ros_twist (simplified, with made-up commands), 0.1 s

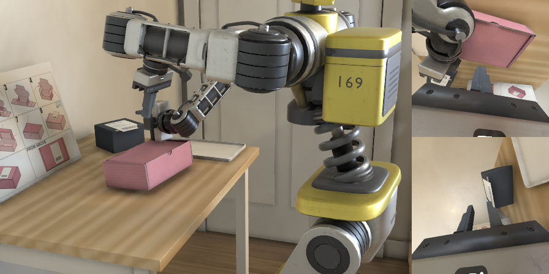R 616 -203 115, 94 -32 -12, -11 7 -99, 30. L 496 -71 177, 28 0 -96, 0 100 1, 0. Base. Camera -305 1020 510, 48 -83 -29, -87 -49 -3

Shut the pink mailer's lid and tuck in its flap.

right_twist: {linear: {x: -0.011, y: 0.013, z: 0.156}, angular: {x: 0.17, y: 0.11, z: 0.06}}
right_gripper: {position: 0.030}
left_twist: {linear: {x: -0.070, y: 0.027, z: -0.038}, angular: {x: -0.03, y: -0.56, z: 0.00}}
left_gripper: {position: 0.000}
cmd_vel: {linear: {x: 0.003, y: 0.000}, angular: {z: 0.01}}
